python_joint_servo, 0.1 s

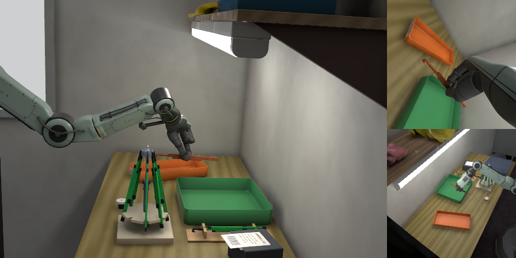R joints -75 46 69 30 -83 -80, 172 750 162, 20 37 -91, -88 47 0, 1, tips 19 45 149, 31 65 150, 8 66 150, -14 52 67. Torso joints 574. Base. Camera 1624 112 634, -89 40 -23, 40 91 6
arm.servo_j([-1.315, 0.795, 1.203, 0.532, -1.445, -1.395])
arm.gripper.move(0.001)
arm.move_thumb(0.019, 0.045, 0.149)
arm.move_index(0.031, 0.065, 0.150)
arm.move_middle(0.008, 0.066, 0.150)
arm.move_ring(-0.014, 0.052, 0.067)
torso.move(0.574)
base.move(0.000, 0.000, 0.000)

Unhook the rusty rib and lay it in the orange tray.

arm.servo_j([-1.317, 0.796, 1.200, 0.532, -1.443, -1.394])
arm.gripper.move(0.000)
arm.move_thumb(0.021, 0.055, 0.146)
arm.move_index(0.029, 0.060, 0.148)
arm.move_middle(0.008, 0.061, 0.148)
base.move(0.025, 0.001, 0.075)
